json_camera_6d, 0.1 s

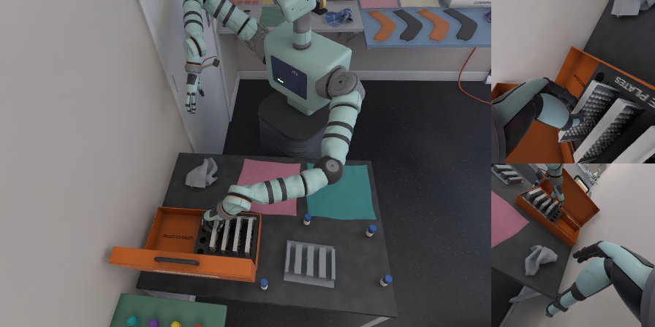R -189 -239 1109, 8 59 80, -31 78 -54, 81, tips 13 -10 103, 18 89 104, 3 90 105. L -106 225 971, 3 78 62, 99 8 -15, 9, tips 14 -29 104, 18 -50 105, 4 -50 105. Base. Camera 1010, -8 -59 -80
{"right": {"position": [-0.189, -0.239, 1.109], "rotation": [0.946, 0.210, -0.247, -0.315, 0.781, -0.540], "gripper": 0.081, "thumb": [0.013, -0.010, 0.103], "index": [0.018, 0.089, 0.104], "middle": [0.003, 0.090, 0.105]}, "left": {"position": [-0.106, 0.225, 0.971], "rotation": [0.162, -0.620, 0.767, 0.986, 0.078, -0.146], "gripper": 0.009, "thumb": [0.014, -0.029, 0.104], "index": [0.018, -0.050, 0.105], "middle": [0.004, -0.050, 0.105]}, "base": [0.000, 0.000, 0.000]}

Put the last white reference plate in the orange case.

{"right": {"position": [-0.189, -0.239, 1.109], "rotation": [0.946, 0.210, -0.248, -0.315, 0.781, -0.540], "gripper": 0.081, "thumb": [0.013, -0.010, 0.103], "index": [0.018, 0.089, 0.104], "middle": [0.003, 0.090, 0.105]}, "left": {"position": [-0.106, 0.228, 0.975], "rotation": [0.163, -0.620, 0.767, 0.986, 0.078, -0.146], "gripper": 0.000, "thumb": [0.016, -0.049, 0.096], "index": [0.017, -0.039, 0.100], "middle": [0.004, -0.044, 0.102]}, "base": [0.000, 0.000, 0.000]}
